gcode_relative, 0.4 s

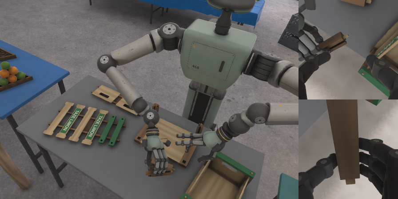R 594 -13 975, 72 52 -46, 1 66 75, 23, tips 0 -21 144, 23 19 146, 0 20 146, -23 20 146. L 479 107 1043, 32 -45 -83, -15 84 -52, 53, tips 0 37 145, 23 -103 129, 0 -35 147, -23 -102 129. Base. Camera 1027 141 1827, -65 -32 -69, -49 87 6

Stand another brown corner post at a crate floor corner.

T1 G91 G1 X7.2 Y-10.0 Z28.7 A26.9 B4.0 C-6.9 S8.6
T2 G91 G1 X29.5 Y-3.0 Z14.1 A-24.0 B-4.6 C9.4 S53.9
